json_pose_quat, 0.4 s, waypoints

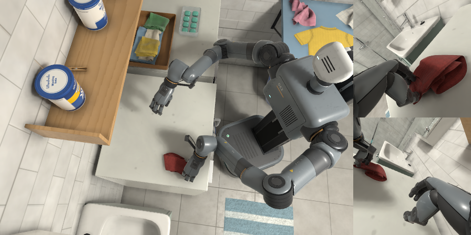R 607 -222 995, 16 9 -98, 84 52 19, 40, tips 17 19 123, 26 75 124, 6 75 124, -15 75 121. L 584 87 869, 3 1 -100, -73 -68 -3, 29, tips 17 -24 123, 26 -69 124, 6 -70 124, -15 -70 121. Base. Camera 692 213 2095, -11 -31 -94, -94 34 0
{"right": {"position": [0.607, -0.222, 0.995], "rotation": [0.049, 0.485, 0.869, 0.081], "gripper": 0.040, "thumb": [0.017, 0.019, 0.123], "index": [0.026, 0.075, 0.124], "middle": [0.006, 0.075, 0.124], "ring": [-0.015, 0.075, 0.121]}, "left": {"position": [0.584, 0.087, 0.869], "rotation": [0.010, -0.917, 0.399, -0.012], "gripper": 0.029, "thumb": [0.017, -0.024, 0.123], "index": [0.026, -0.069, 0.124], "middle": [0.006, -0.070, 0.124], "ring": [-0.015, -0.070, 0.121]}, "base": [0.000, 0.000, 0.000]}

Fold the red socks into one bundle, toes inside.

{"right": {"position": [0.608, -0.222, 0.995], "rotation": [0.048, 0.485, 0.869, 0.081], "thumb": [0.017, 0.018, 0.124]}, "left": {"position": [0.584, 0.087, 0.864], "rotation": [0.023, -0.916, 0.399, -0.015], "gripper": 0.000, "thumb": [0.020, -0.055, 0.113], "index": [0.024, -0.051, 0.119], "middle": [0.006, -0.060, 0.121], "ring": [-0.014, -0.064, 0.121]}}
